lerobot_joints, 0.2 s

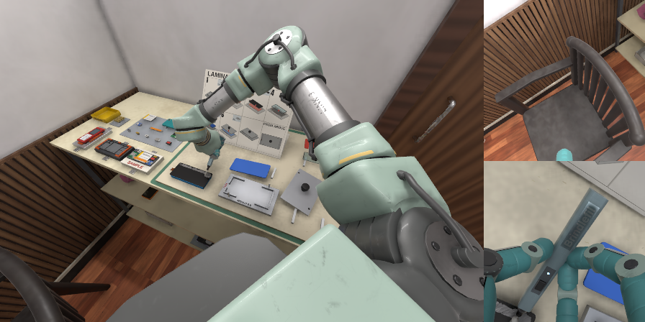R joints 108 24 -132 101 -135 87 22, 579 -246 94, 36 -43 -83, -82 -57 -5, 9, tips 0 -19 146, 6 7 143, -6 7 143. L joints 119 2 81 142 56 138 101, 353 489 335, 79 20 -58, 35 -92 16, 142, tips 0 82 147, 71 -41 147, -71 -41 147. Torso joints 382. Base. Head -33 47. Camera 93 -44 577, 57 -38 -73, -55 -83 0
{"right_j1.pos": 107.6, "right_j2.pos": 23.7, "right_j3.pos": -132.1, "right_j4.pos": 100.7, "right_j5.pos": -135.0, "right_j6.pos": 87.5, "right_j7.pos": 21.8, "right_grip.pos": 6, "right_thumb_x.pos": 0.0, "right_thumb_y.pos": -18.8, "right_thumb_z.pos": 146.4, "right_index_x.pos": 6.2, "right_index_y.pos": 7.2, "right_index_z.pos": 143.1, "right_middle_x.pos": -6.0, "right_middle_y.pos": 7.2, "right_middle_z.pos": 143.5, "left_j1.pos": 119.1, "left_j2.pos": 1.7, "left_j3.pos": 81.2, "left_j4.pos": 142.5, "left_j5.pos": 55.9, "left_j6.pos": 137.6, "left_j7.pos": 100.8, "left_grip.pos": 100, "left_thumb_x.pos": 0.0, "left_thumb_y.pos": 82.0, "left_thumb_z.pos": 146.6, "left_index_x.pos": 71.1, "left_index_y.pos": -41.0, "left_index_z.pos": 146.5, "left_middle_x.pos": -71.1, "left_middle_y.pos": -41.0, "left_middle_z.pos": 146.5, "t1.pos": 382.3, "forward.pos": 0.0, "left.pos": 0.0, "turn_left.pos": 0.0, "pan.pos": -33.5, "tilt.pos": 46.8}

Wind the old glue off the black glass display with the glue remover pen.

{"right_j1.pos": 107.9, "right_j2.pos": 24.4, "right_j3.pos": -132.4, "right_j4.pos": 102.2, "right_j5.pos": -135.6, "right_j6.pos": 87.7, "right_j7.pos": 22.5, "right_grip.pos": 0, "right_thumb_x.pos": 0.0, "right_thumb_y.pos": -5.0, "right_thumb_z.pos": 140.1, "right_index_x.pos": -1.7, "right_index_y.pos": -0.9, "right_index_z.pos": 137.2, "right_middle_x.pos": 1.9, "right_middle_y.pos": -0.9, "right_middle_z.pos": 137.5, "left_j1.pos": 119.1, "left_j2.pos": 1.7, "left_j3.pos": 81.2, "left_j4.pos": 142.5, "left_j5.pos": 55.9, "left_j6.pos": 137.6, "left_j7.pos": 100.8, "left_grip.pos": 100, "left_thumb_x.pos": 0.0, "left_thumb_y.pos": 82.0, "left_thumb_z.pos": 146.6, "left_index_x.pos": 71.1, "left_index_y.pos": -41.0, "left_index_z.pos": 146.5, "left_middle_x.pos": -71.1, "left_middle_y.pos": -41.1, "left_middle_z.pos": 146.5, "t1.pos": 382.3, "forward.pos": -0.1, "left.pos": 0.0, "turn_left.pos": 0.0, "pan.pos": -33.4, "tilt.pos": 46.8}
